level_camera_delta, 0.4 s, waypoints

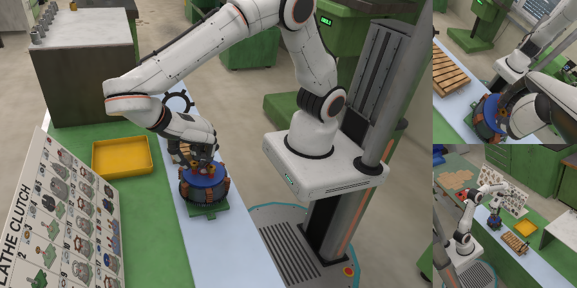R -45 522 632, 5 100 6, 86 -8 51, 15, tips 23 51 175, 34 86 178, 9 89 178, -14 58 86, -30 57 78. Base. Camera 1498, 2 59 81, 100 -4 0

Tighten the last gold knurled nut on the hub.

R500489500498525499505t499497501i499502501m500503500r500500501l500500501 B500500501
